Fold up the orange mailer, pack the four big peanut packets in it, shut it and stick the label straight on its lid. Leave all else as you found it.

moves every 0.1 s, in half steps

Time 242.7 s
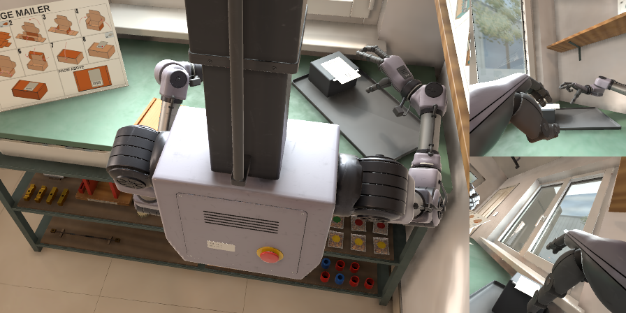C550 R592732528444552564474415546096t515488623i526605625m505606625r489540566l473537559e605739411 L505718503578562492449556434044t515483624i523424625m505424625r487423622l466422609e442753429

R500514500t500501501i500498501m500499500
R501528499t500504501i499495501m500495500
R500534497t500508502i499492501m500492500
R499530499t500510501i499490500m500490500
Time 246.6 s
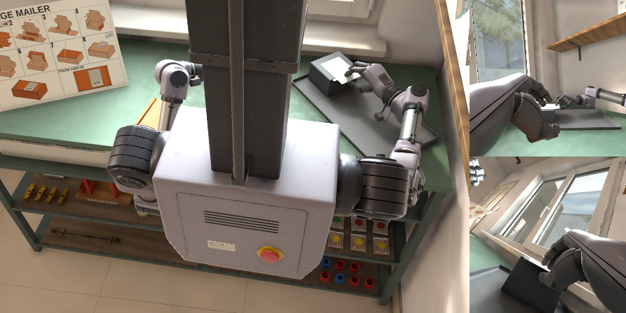C550 R585749540444552564474415546011t515533624i521559625m505559625r489540566l473537560e595736424 L505718503578562492449556434044t515483624i523424625m505424625r487423622l466422609e443753429

Rt500503500i500495500m500496500
Rt500503500i500495500m500496500
Rt500503500i500495500m500501500
Rt500503500i500498500
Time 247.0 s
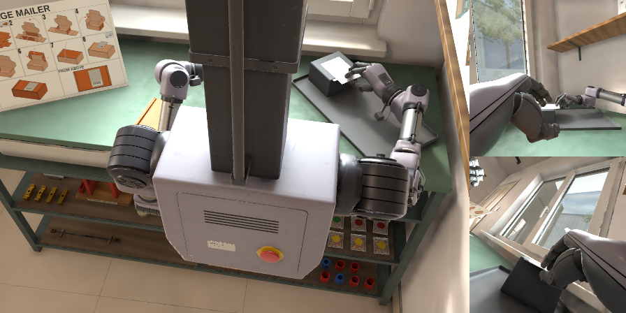C550 R585748540444552564474415546004t515536624i521554626m505556625r489540566l473537560e595736424 L505718503578562492449556434044t515483624i523424625m505424625r487423622l466422609e443753429

Rt500504500i500500499
Rt500504500i500500499
Rt500505500
Rt500505500
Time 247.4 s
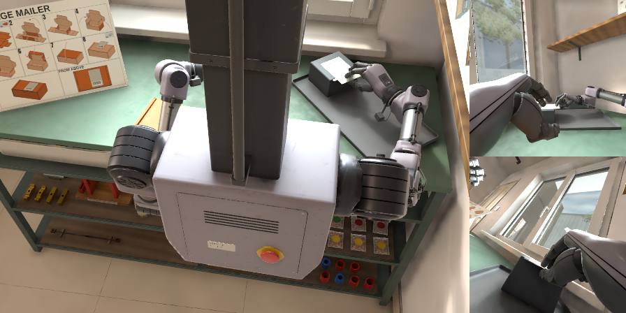C550 R585749540444552564474415546004t515538625i521556626m505558625r489540566l473537560e595736424 L505718503578562492449556434044t515483624i523424625m505424625r487423622l466422609e443753429

Rt500503499i500497499m500499500
Rt500506497i500494498m500497498r500500499l500500498
Rt501510496i499492497m500494498r500500497
Rt501510496l500500497
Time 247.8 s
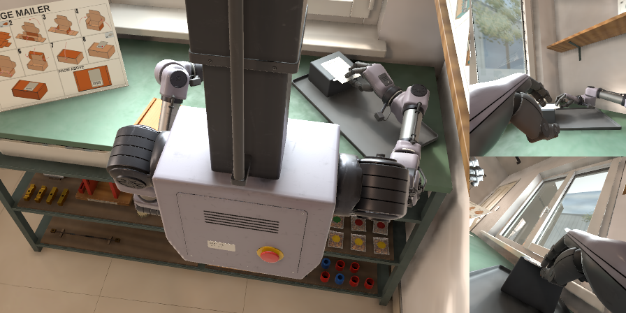C550 R585748540444552564474415546001t515540624i521555625m505558625r489540565l473537558e595736424 L505718503578562492449556434044t515483624i523424625m505424625r487423622l466422609e443753429

Rr500500497
Rr500500497l500500498
Rl500500498
Rt501507498r500500497l500500498
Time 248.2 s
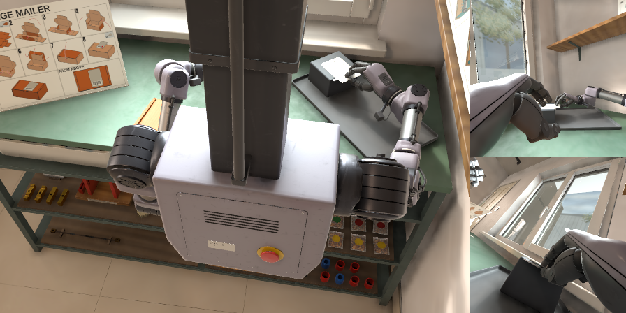C550 R585748540444552564474415546000t515542623i521555625m505557625r489540561l473537555e595736424 L505718503578562492449556434044t515483624i523424625m505424625r487423622l466422609e443753429

Rr500501497l500500498
Rl500501498
hold
Rr500501498l500501498
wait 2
R500492497i499493497r500501499l500501499
